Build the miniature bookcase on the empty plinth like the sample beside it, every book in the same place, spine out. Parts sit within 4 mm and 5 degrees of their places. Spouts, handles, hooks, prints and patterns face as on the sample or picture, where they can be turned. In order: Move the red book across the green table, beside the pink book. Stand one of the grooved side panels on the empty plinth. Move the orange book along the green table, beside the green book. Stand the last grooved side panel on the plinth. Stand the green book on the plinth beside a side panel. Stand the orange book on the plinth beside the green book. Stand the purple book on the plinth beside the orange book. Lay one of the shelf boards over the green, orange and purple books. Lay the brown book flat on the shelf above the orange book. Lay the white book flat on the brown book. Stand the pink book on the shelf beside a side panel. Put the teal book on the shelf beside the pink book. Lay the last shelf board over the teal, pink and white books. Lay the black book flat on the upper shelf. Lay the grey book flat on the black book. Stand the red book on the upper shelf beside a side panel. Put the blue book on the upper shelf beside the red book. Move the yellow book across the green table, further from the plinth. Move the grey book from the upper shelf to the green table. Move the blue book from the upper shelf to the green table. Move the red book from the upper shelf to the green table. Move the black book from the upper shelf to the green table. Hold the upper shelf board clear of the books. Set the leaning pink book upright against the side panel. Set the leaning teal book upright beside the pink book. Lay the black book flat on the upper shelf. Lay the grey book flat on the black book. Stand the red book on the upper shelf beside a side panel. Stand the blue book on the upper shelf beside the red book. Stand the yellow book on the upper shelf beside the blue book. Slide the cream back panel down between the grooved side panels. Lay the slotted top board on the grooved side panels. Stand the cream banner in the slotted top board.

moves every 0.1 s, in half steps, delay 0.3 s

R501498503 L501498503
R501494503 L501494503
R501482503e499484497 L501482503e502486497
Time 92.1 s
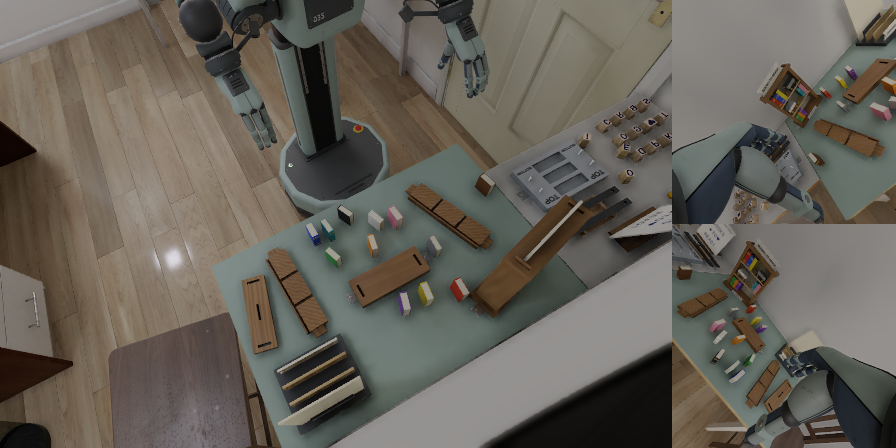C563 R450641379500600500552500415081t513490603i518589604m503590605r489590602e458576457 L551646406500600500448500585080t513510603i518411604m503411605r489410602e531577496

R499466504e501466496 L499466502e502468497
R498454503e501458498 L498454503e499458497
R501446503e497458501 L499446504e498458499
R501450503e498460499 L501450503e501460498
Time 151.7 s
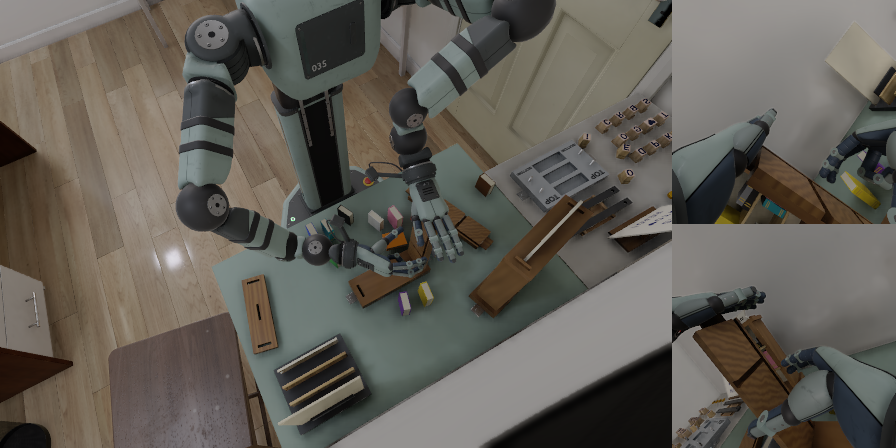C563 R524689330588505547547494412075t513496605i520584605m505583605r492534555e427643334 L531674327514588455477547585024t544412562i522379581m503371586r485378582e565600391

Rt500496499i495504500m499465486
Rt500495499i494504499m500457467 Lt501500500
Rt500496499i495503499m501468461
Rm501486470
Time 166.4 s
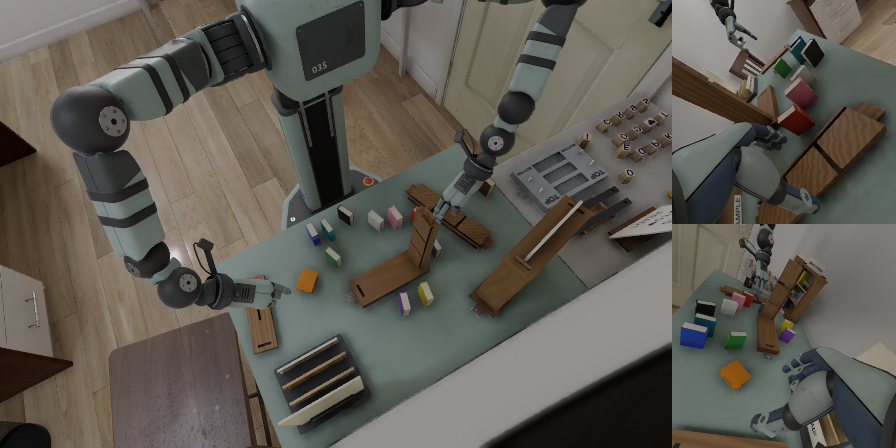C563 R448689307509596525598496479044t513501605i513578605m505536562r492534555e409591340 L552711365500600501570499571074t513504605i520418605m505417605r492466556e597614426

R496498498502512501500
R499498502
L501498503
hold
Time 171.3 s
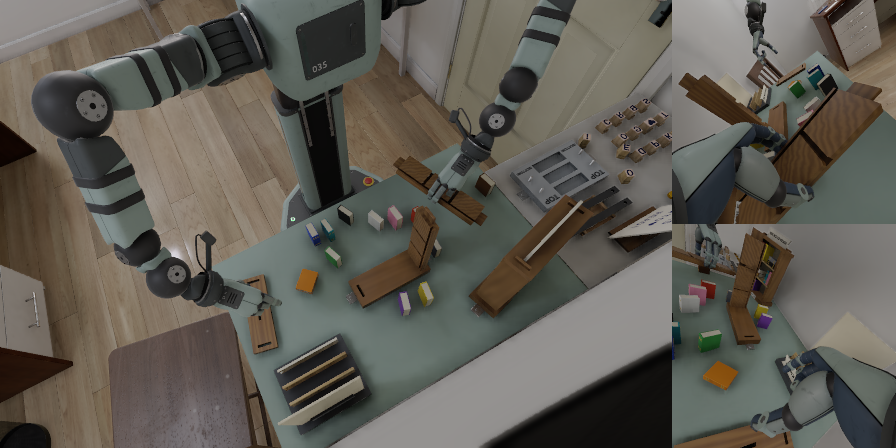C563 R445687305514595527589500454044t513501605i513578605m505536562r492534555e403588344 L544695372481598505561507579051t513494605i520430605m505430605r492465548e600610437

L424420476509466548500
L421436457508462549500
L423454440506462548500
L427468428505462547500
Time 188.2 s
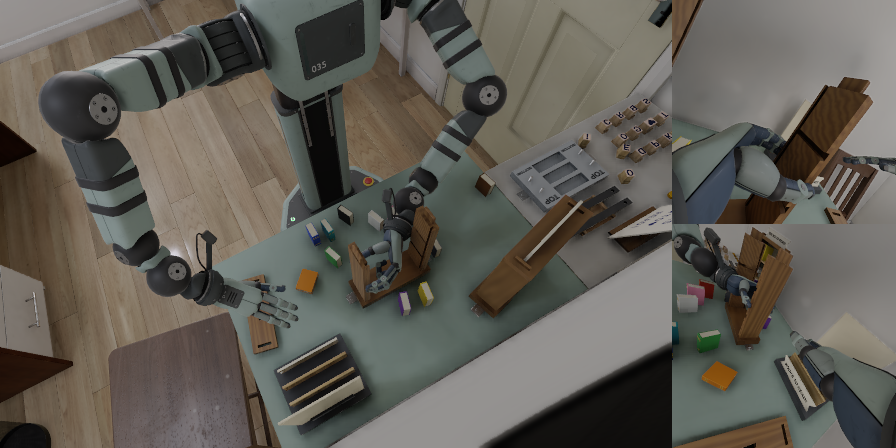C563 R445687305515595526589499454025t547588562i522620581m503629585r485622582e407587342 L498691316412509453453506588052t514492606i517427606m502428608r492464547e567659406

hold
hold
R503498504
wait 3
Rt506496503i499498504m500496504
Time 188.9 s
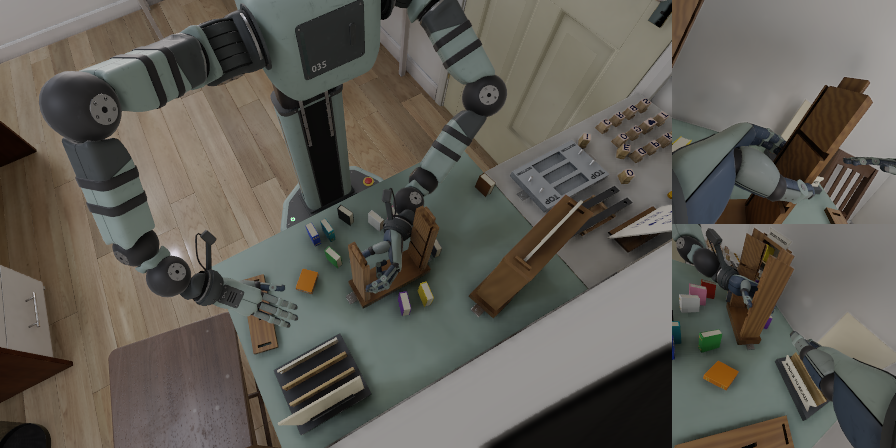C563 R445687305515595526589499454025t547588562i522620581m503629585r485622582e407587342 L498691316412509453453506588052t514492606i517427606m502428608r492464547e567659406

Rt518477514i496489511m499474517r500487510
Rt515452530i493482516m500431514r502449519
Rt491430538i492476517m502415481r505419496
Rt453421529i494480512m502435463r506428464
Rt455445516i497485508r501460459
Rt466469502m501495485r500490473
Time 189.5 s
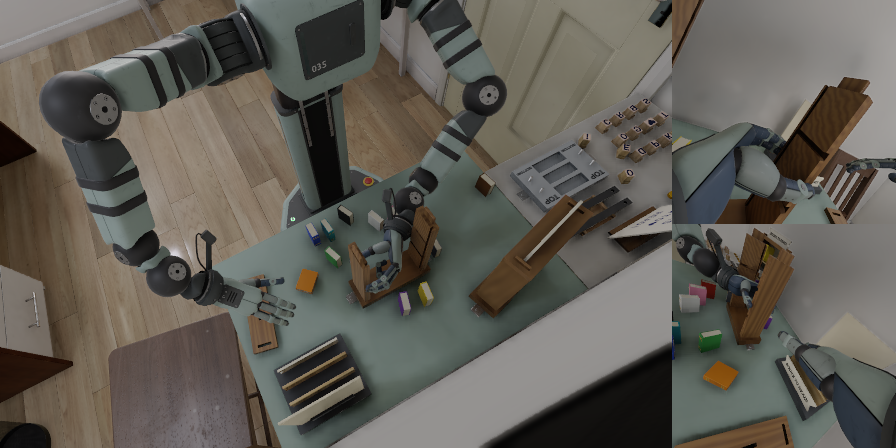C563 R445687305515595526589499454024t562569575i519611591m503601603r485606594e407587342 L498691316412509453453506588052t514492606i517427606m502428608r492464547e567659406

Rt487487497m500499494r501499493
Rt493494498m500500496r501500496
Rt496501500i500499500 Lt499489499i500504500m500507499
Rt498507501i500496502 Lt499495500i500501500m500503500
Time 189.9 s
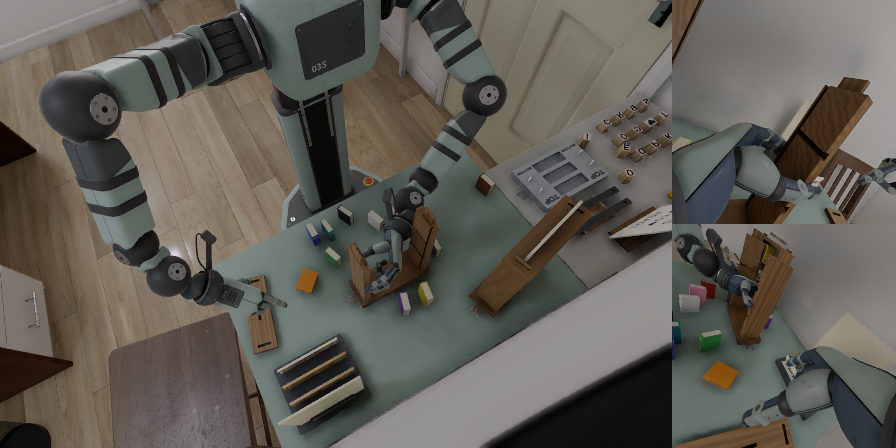C563 R445687305515595526589499454055t520496605i513591603m505536567r491534560e407587342 L498691316412509453453506588052t514492606i517427606m502428608r492464547e567659406

Rt499510501i500493502r500500499 Lt500501500i500499500m500499500
Rt500512500i500490501
Rt500504500i500489501 Li500499500m500499500
Rt500503500i500496500 Lt499500500i500499500m500499500
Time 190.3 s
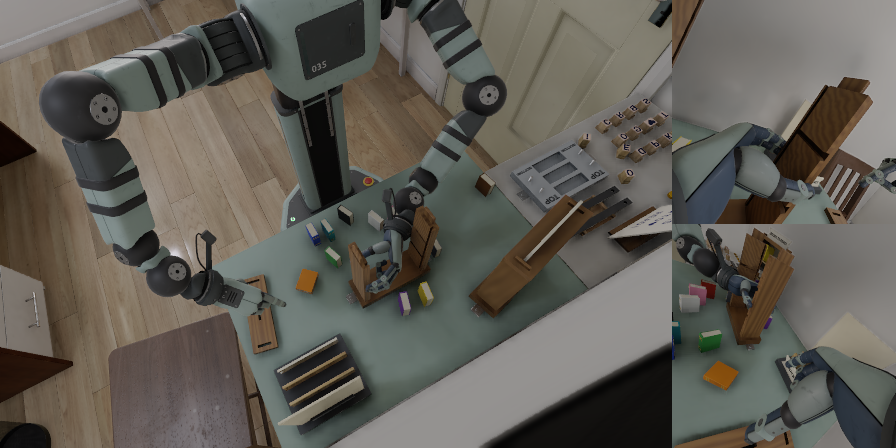C563 R445687305515595526589499454057t513493604i513588604m505536563r492534556e407587342 L498691316412509452453506588053t514493606i517427606m503428608r492464547e567659406

R503498504t500502500i500496500 Lt499502501i500497500m500497500
Rt500505500i500499500 Lt499507500i500494500m500494499r500501502
R501498503t499500500i500501500 Lt499510499i501494500m501493498r500501504
Rt500501500i500499500 Lt499509498i502495500m502492498r500502506
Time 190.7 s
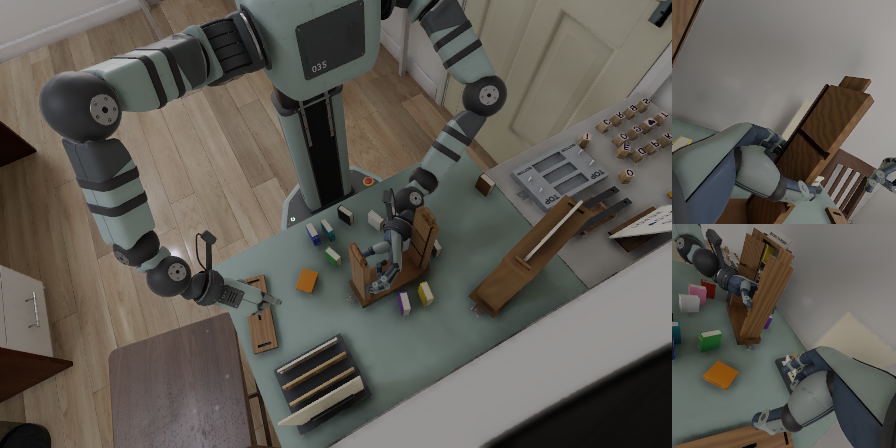C563 R445687305515595526589499454042t513502605i513576606m505536563r492534556e407587342 L498691316412509453453506588056t515494606i517425606m503426608r492464547e567660406

Rt500502500i500497500m500500499 Li502497499r500501505
Rt500508500i500491500m500500498r500500498 Lm502497499r500501504
Rt499500500i499500500m501500500r500500499 Lt500500499r500500503
Rt500498500i500501500m500500501 Lt500499500i501499500
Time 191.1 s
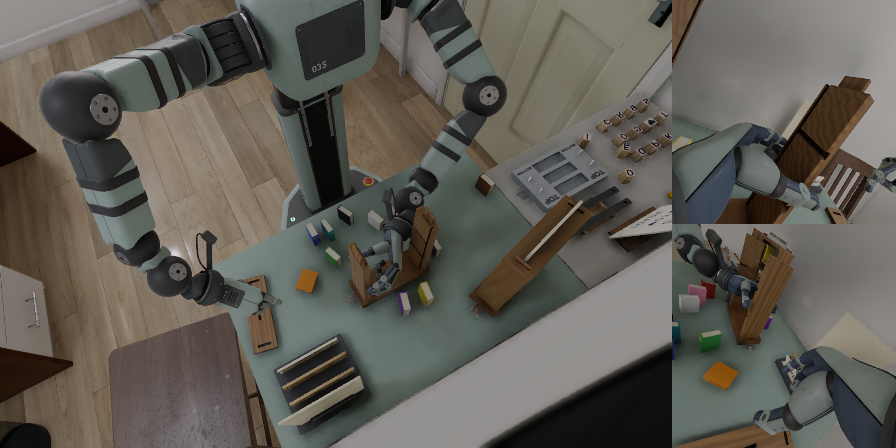C563 R446687305515595526589499454039t513504605i513576606m505536563r492534556e407587342 L498691316412509453453506588071t513503605i518419606m503419606r492465550e567660406

Rm500500501r500500501
R507500508501502498500 L503498506500494500500
R518504518503504499500 L511498510500488500500
R534508534503508499500 L517496516500480500500
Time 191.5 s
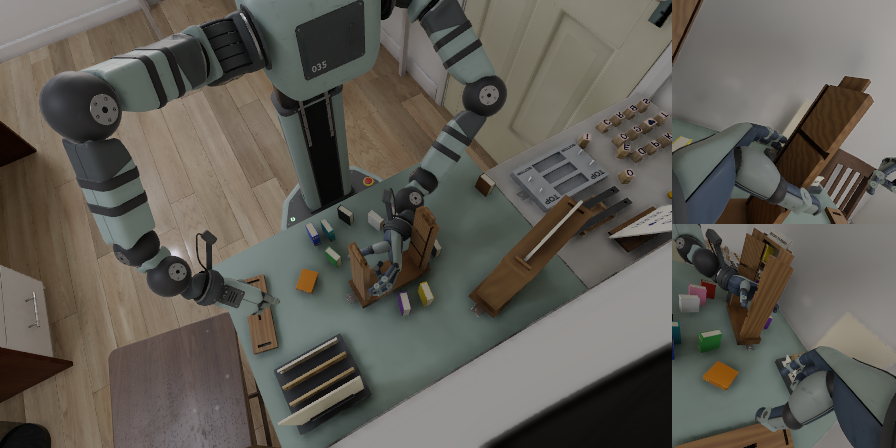C563 R446687305515595526589499454035t512507605i512573606m505536562r492534555e407587342 L498691316412509453453506588075t513505605i519417605m505416605r492466555e567659406

R552512547504512497500 L521494520498474499500
R570518561507516495500 L518494534500482496500
R580522571507520495500e517510489 L512494551503494490500
R584526576507520495500 L509494573504506484500e544486532
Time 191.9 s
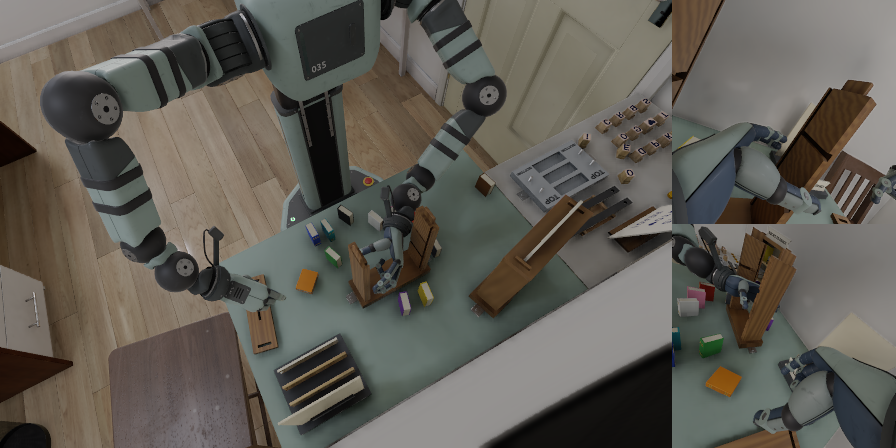C563 R449689309516595528587499451037t513505605i513573606m505536563r492534555e409587342 L500691318417509445445506584075t513505605i520417605m505416605r492466555e568661407

R585526579508520493500 L509492595505514478500e559476542
R575532568507518495500 L508492610507520474500e564464547
R558536553506514497500 L507492616508522472500e562458550
R534536534504510497500 L513492617509522471500
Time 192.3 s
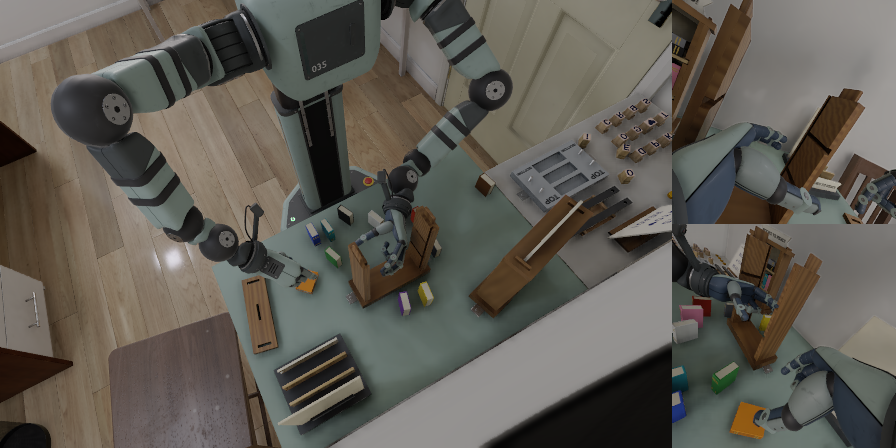C563 R464693321523593529581499441037t513505605i513573606m505536563r492534555e413588340 L503690326422514439439508579075t513505605i520417605m505416605r492466555e574661413

R515530515 L521492615510522469500
R504516505 L539492606510522469500
L565492595509524466500
L585494578510522469500
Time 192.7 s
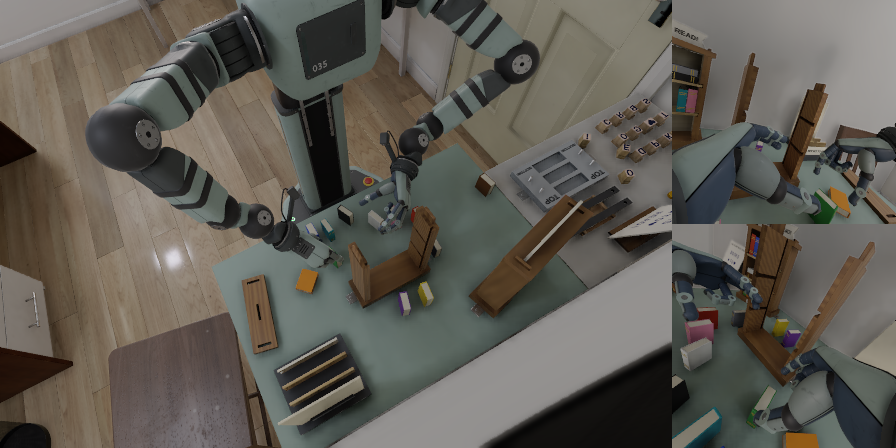C563 R480702335530590532573500431037t513505605i513573606m505536563r492534555e419597334 L506689353419536453456514588075t513505605i520417605m505416605r492466555e588652424

L597496564510520469500e534404621
L606496551510518469500
L610496540510518472500
L615496531509516473500
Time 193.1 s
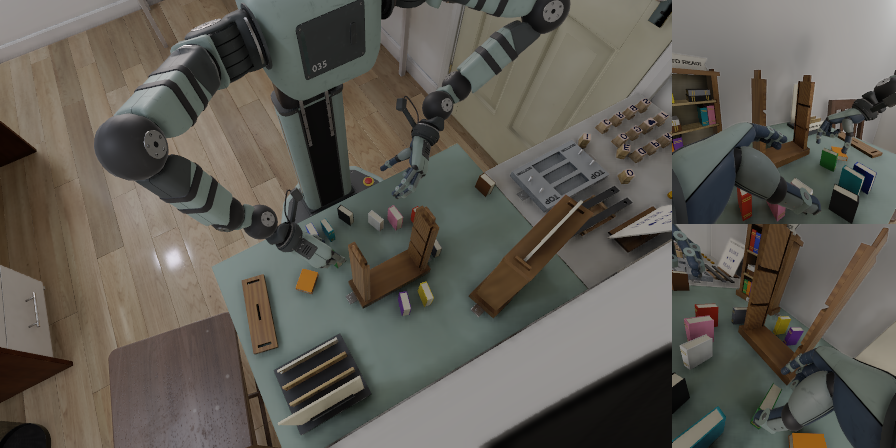C563 R480704335531590531572499431037t513505605i513573606m505536563r492534555e420599334 L516688372424556468472517595075t513505605i520417605m505416605r492466555e600633444

L616498524509514473500
R499500502 L619498519509514473500
L619498515509512475500
L618498512509512478500
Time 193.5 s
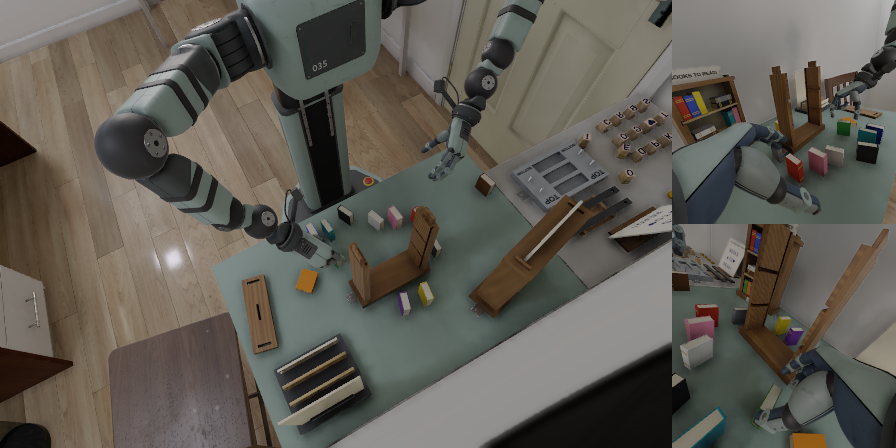C563 R480704335530590531572499431037t513505605i513573606m505536563r492534555e420599334 L540688383434573481488515598075t513505605i520417605m505416605r492466555e600620470

L619498510508512477500
L618498508508510477500
L613498505508510477500
L600496503506510480500
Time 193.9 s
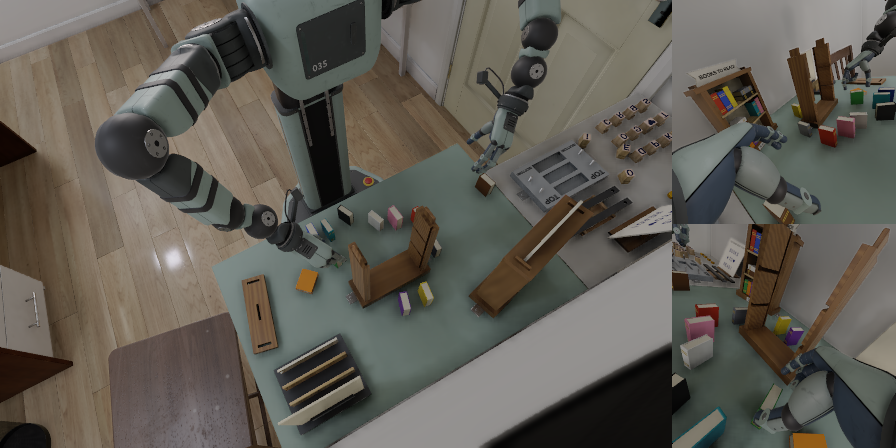C563 R480704335530590531572499431037t513505605i513573606m505536563r492534555e420599333 L569688388449586493501509600075t513505605i520417605m505416605r492466555e598620479

L584496503506508485500
L560498502505504487500
L538498502503502490500
L517498502500502496500
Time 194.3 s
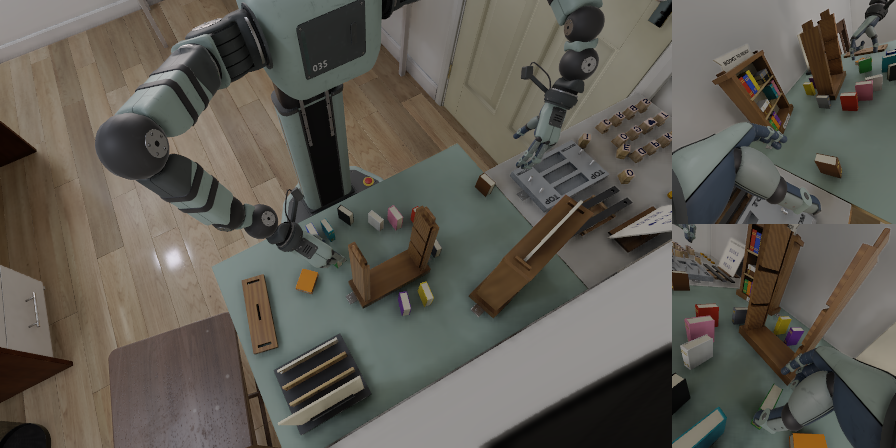C563 R480704335530590531572500431037t513505605i513573606m505536563r492534555e420599333 L595688389463593501510503599075t513505605i520417605m505416605r492466555e599616474

hold
hold
hold
hold
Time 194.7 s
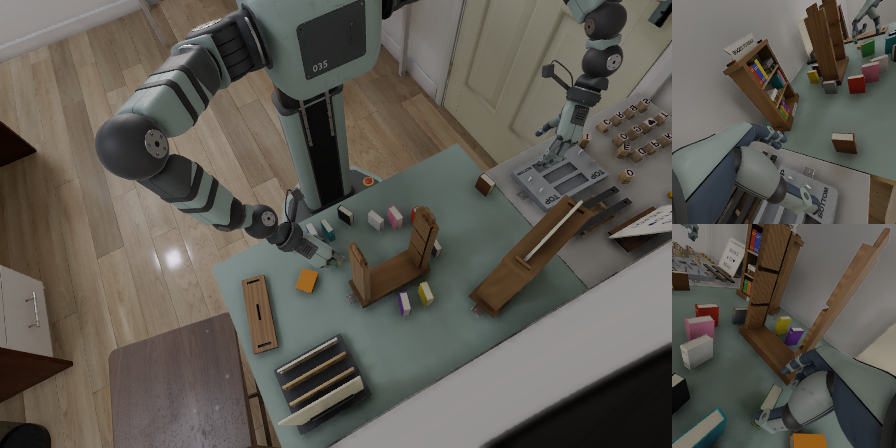C563 R480704335530590531572499431037t513505605i513573606m505536563r492534555e420599334 L605688389469595504513501599075t513505605i520417605m505416605r492466555e600614470

R497500501
R496500498 L496500500
hold
R496500500
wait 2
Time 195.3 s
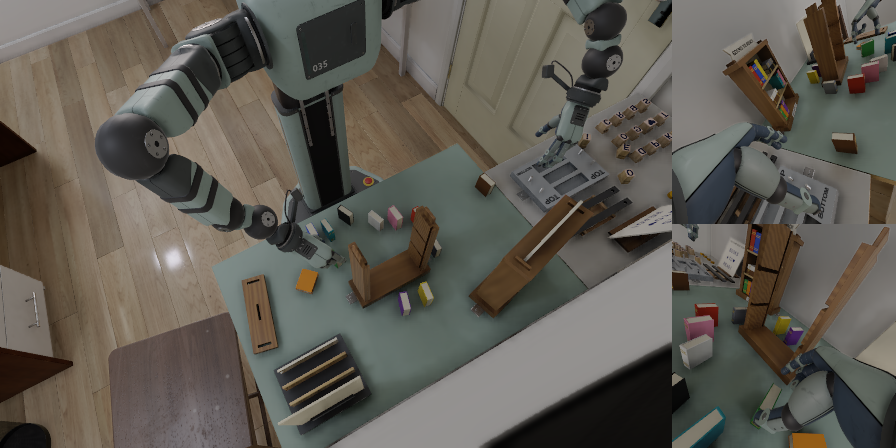C563 R480704335530590531572499431037t513505605i513573606m505536563r492534555e419599334 L605688389470595503513501599075t513505605i520417605m505416605r492466555e600614470

R497506501
R496514503
R496524503
R496528503498502499500
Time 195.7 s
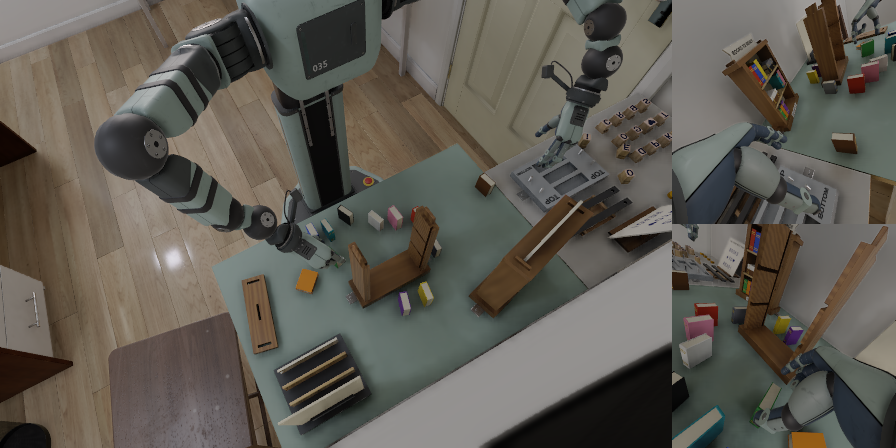C563 R480704335530590531572499431037t513505605i513573606m505536563r492534555e419599334 L605688389470595503513501599075t513505605i520417605m505416605r492466555e600614470

R496526503
R495518502
R496508503
hold
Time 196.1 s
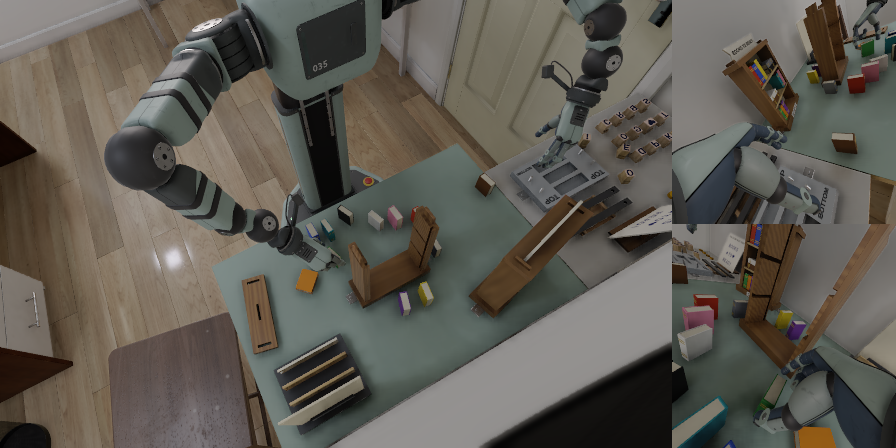C563 R480709335531590531572499431037t513505605i513573606m505536563r492534555e420604332 L605688389470595503513501599075t513505605i520417605m505416605r492466555e600614470

hold
Rt500501500
Rt500504500i500497500
hold
Rt500504500i500497500
Rt500503500i500496500
Rt500503500
Rt500503500i500496500
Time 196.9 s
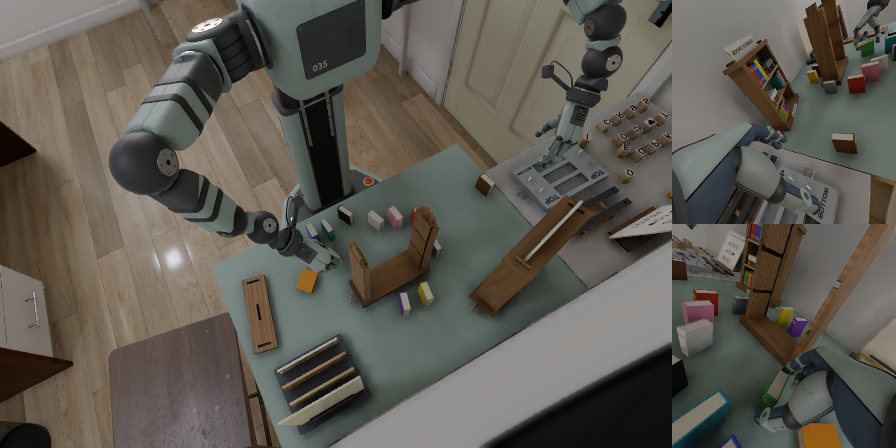C563 R479711335531590530572499430033t513508605i513571606m505536563r492534555e420607332 L605688389470595503513501599075t513505605i520417605m505416605r492466555e600614470

Rt500504500i500495500
hold
Rt500504500i500495500
Rt499500500i500498500
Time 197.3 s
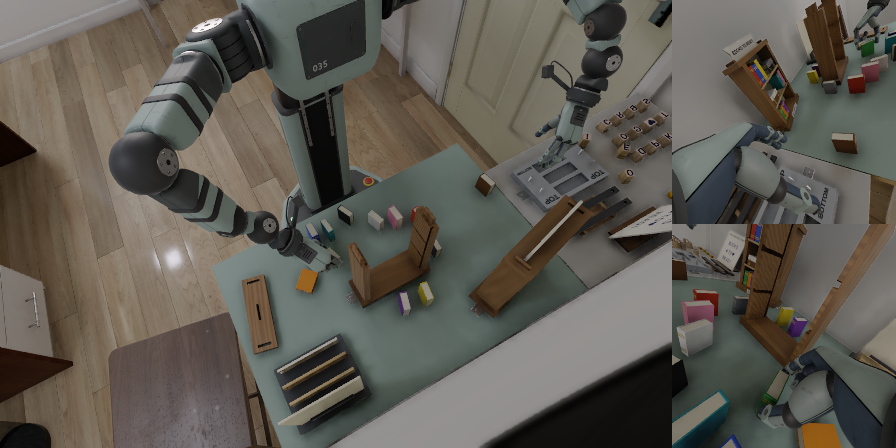C563 R479711335531590530572499430028t513511605i513567606m505536563r492534555e420607332 L605688389470595503513501599075t513505605i520417605m505416605r492466555e600614470

Rt500505499i500494499m500500499r500500499
Rt500510498i501489498m500500497r500500497
Rt501514497i501487497
Rt501513498m500500497
Rt501514498i501486497m500500497r500500498
Rr500500498
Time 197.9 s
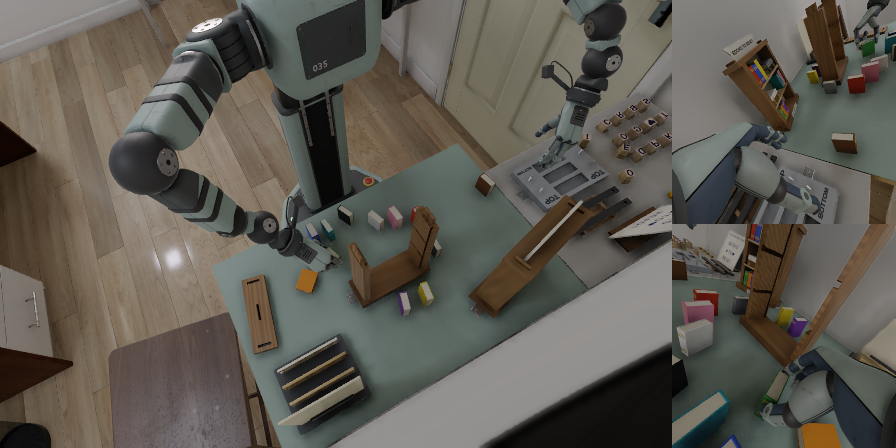C563 R479711335531590530572499430024t513514604i513563605m505536561r492534554e420607332 L605688389470595503513501599075t513505605i520417605m505416605r492466555e600614470

R499488502m500500497r500500498
R505476503500502500500
R526470511500508500500m500500497r500500498
R552468518500514500500
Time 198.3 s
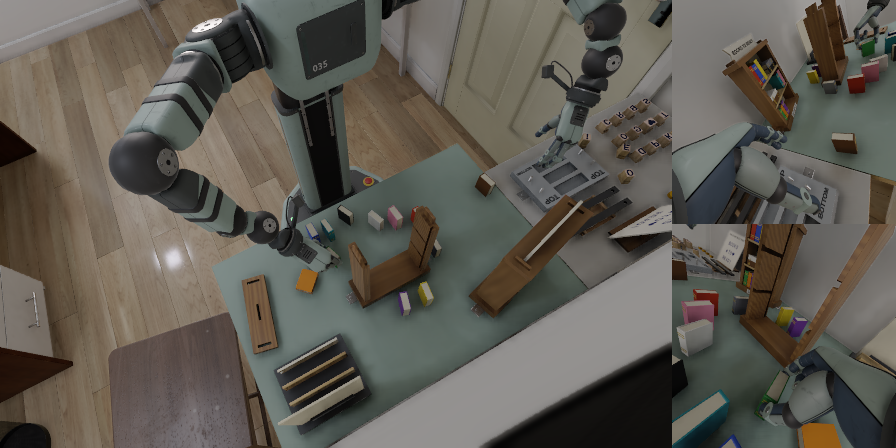C563 R479711335531590530572499430023t513514604i512563605m505537558r492534552e420607332 L605688389470595503513501599075t513505605i520417605m505416605r492466555e600614470

R583470519500520500500
R606474513500524500500m500501498r500501498
R614478494500524500500
R612482475500524500500
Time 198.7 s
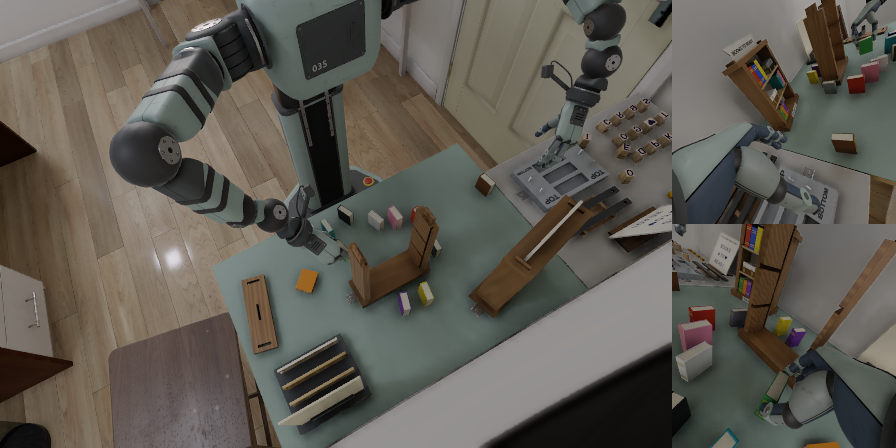C563 R488705338533590528566499425023t513514604i512563605m505537554r492534549e423602332 L604688389470595503513501599075t513505605i520417605m505416605r492466555e600614470

R600490469501520498500
R583500471499516497500r500501499
R551512479
R526518489500504500500
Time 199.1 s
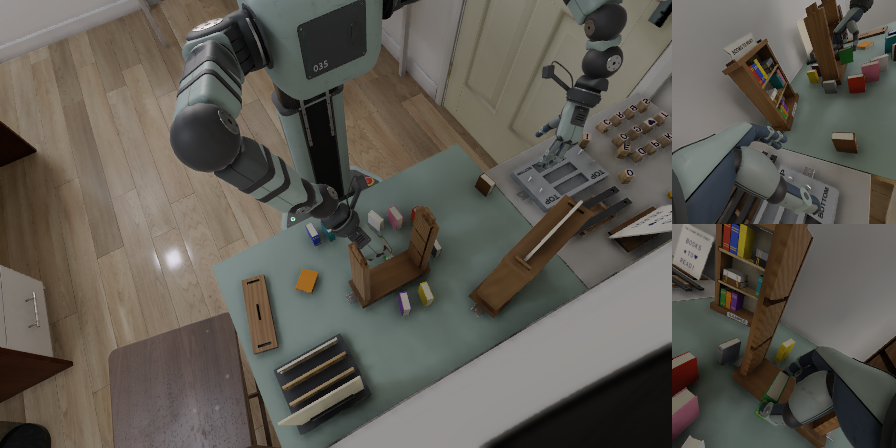C563 R513701335538590522552499415023t513514604i512563605m505538553r492535548e446597334 L605688389469595504513501599075t513505605i520417605m505416605r492466555e600614470

R509512496
hold
hold
hold
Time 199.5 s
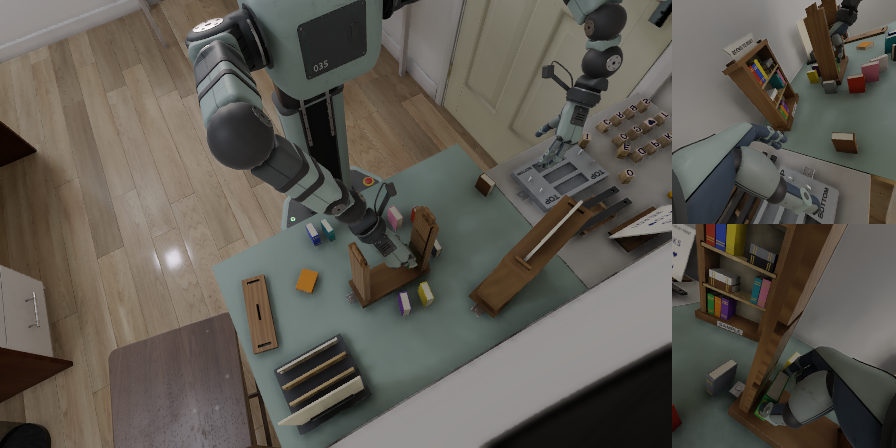C563 R524704331539590520547499412023t513514604i512563605m505538553r492536547e457600336 L605688389470595503513501599075t513505605i520417605m505416605r492466555e600614470

hold
R502502501
R505506503
R505510503
R504510502
